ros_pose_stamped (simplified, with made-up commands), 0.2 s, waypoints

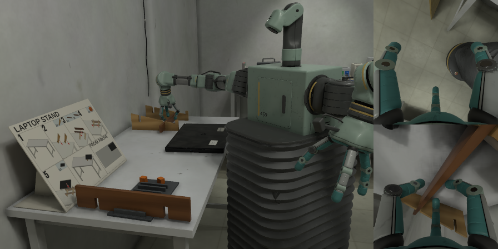R 97 -825 797, -18 -20 -96, 70 -71 2, 48, tips 0 -34 146, 26 16 146, -27 16 146. L 305 388 920, 31 -15 -94, 16 -97 20, 142, tips 0 82 147, 70 -41 147, -71 -41 146. Base. Camera 890 793 1245, -47 -84 -27, -87 50 -5
right_pose: {position: {x: 0.0967, y: -0.8252, z: 0.7966}, orientation: {x: 0.918, y: 0.373, z: -0.120, w: 0.057}}
right_gripper: {position: 0.0475}
right_thumb: {thumb_x: 0.0000, thumb_y: -0.0335, thumb_z: 0.1463}
right_index: {index_x: 0.0256, index_y: 0.0158, index_z: 0.1458}
right_middle: {middle_x: -0.0271, middle_y: 0.0164, middle_z: 0.1464}
left_pose: {position: {x: 0.3052, y: 0.3885, z: 0.9203}, orientation: {x: 0.981, y: 0.093, z: 0.148, w: 0.089}}
left_gripper: {position: 0.1421}
left_thumb: {thumb_x: 0.0000, thumb_y: 0.0821, thumb_z: 0.1466}
left_index: {index_x: 0.0704, index_y: -0.0408, index_z: 0.1469}
left_middle: {middle_x: -0.0707, middle_y: -0.0411, middle_z: 0.1464}
base: {forward: 0.0000, left: 0.0000, turn_left: 0.000}

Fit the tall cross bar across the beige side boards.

right_pose: {position: {x: 0.1172, y: -0.8099, z: 0.8379}, orientation: {x: 0.906, y: 0.404, z: -0.103, w: 0.066}}
right_gripper: {position: 0.0499}
right_thumb: {thumb_x: 0.0000, thumb_y: -0.0334, thumb_z: 0.1464}
right_index: {index_x: 0.0283, index_y: 0.0165, index_z: 0.1465}
right_middle: {middle_x: -0.0286, middle_y: 0.0169, middle_z: 0.1467}
left_pose: {position: {x: 0.3052, y: 0.3888, z: 0.9202}, orientation: {x: 0.980, y: 0.093, z: 0.148, w: 0.089}}
left_thumb: {thumb_x: 0.0000, thumb_y: 0.0820, thumb_z: 0.1466}
left_index: {index_x: 0.0707, index_y: -0.0406, index_z: 0.1470}
left_middle: {middle_x: -0.0707, middle_y: -0.0412, middle_z: 0.1463}
base: {forward: -0.0001, left: 0.0000, turn_left: 0.000}
